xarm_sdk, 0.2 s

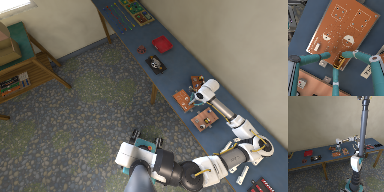R 540 -262 46, -4 3 -100, 78 -62 -5, 34, tips 0 -22 200, 21 11 200, -21 11 200. Base. Camera 108 10 1007, 35 13 -93, 32 -95 -1
arm.set_servo_cartesian([540.1, -261.7, 45.8, -177.3, 0.1, 51.4])
arm.set_gripper_position(165)
arm.move_thumb(0.0, -22.4, 199.7)
arm.move_index(20.8, 11.3, 199.6)
arm.move_middle(-21.1, 11.3, 199.8)
base.move(0.0, 0.0, 0.0)

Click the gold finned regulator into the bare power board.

arm.set_servo_cartesian([540.1, -261.8, 46.0, -177.3, 0.1, 51.4])
arm.set_gripper_position(197)
arm.move_thumb(0.0, -22.0, 200.0)
arm.move_index(25.8, 14.3, 199.7)
arm.move_middle(-25.1, 14.3, 199.8)
base.move(-0.1, 0.1, 0.0)
